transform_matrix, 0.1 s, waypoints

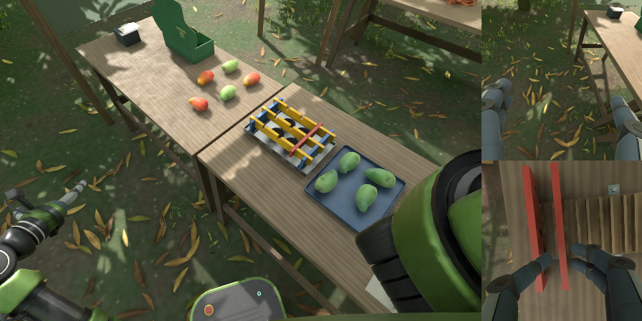R 116 -944 85, -22 -13 -97, -50 87 0, 24, tips 0 -21 146, 12 21 147, -12 20 147. L 471 384 245, 77 28 -57, 34 -94 0, 126, tips 0 75 145, 12 -74 147, -12 -74 147. Base. Head -16 57. Camera 99 -22 808, 53 -15 -84, -27 -96 0
right matrix: -0.838 -0.497 -0.225 0.116 -0.480 0.868 -0.127 -0.944 0.258 0.001 -0.966 0.085; gripper: 0.024; thumb: 0.000 -0.021 0.146; index: 0.012 0.021 0.147; middle: -0.012 0.020 0.147
left matrix: 0.541 0.341 0.769 0.471 0.193 -0.940 0.281 0.384 0.819 -0.004 -0.574 0.245; gripper: 0.126; thumb: 0.000 0.075 0.145; index: 0.012 -0.074 0.147; middle: -0.012 -0.074 0.147
base: 0.000 0.000 0.000
head: -0.273 0.992

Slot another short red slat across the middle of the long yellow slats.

right matrix: -0.839 -0.496 -0.224 0.116 -0.480 0.869 -0.123 -0.945 0.256 0.004 -0.967 0.071; gripper: 0.025
left matrix: 0.541 0.341 0.769 0.471 0.193 -0.940 0.281 0.384 0.819 -0.003 -0.574 0.245
head: -0.264 0.991
